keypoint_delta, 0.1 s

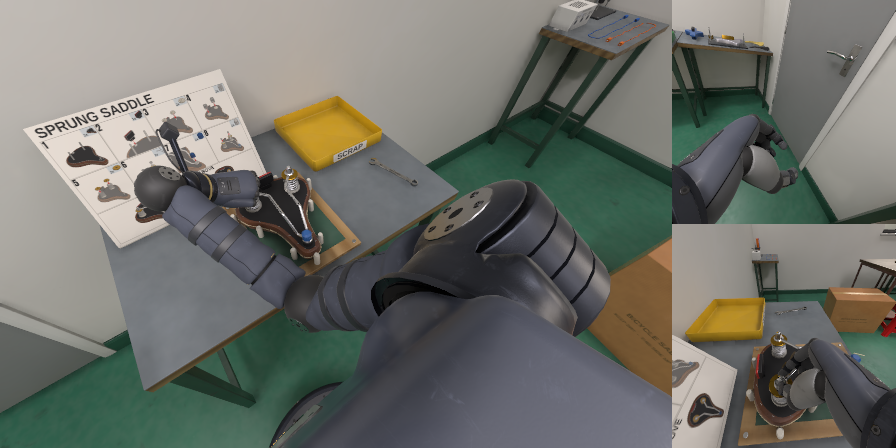R -211 491 469, -14 82 56, 97 0 24, 0, tips 12 40 122, 17 60 125, 7 45 62, -10 43 56, -22 42 51. L -566 487 6, -32 67 67, 90 0 43, 19, tips 15 -23 125, 15 -70 125, 7 -44 74, -10 -41 66, -21 -39 60. Base. Head -50 53. Camera 1417, 0 80 59, 100 0 0

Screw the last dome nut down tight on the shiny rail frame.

R501499500t514539474i510453467m500500500r500500500l501499500 L501499500504500502496500498t500499500i499500500m500500500l500500500 E501500
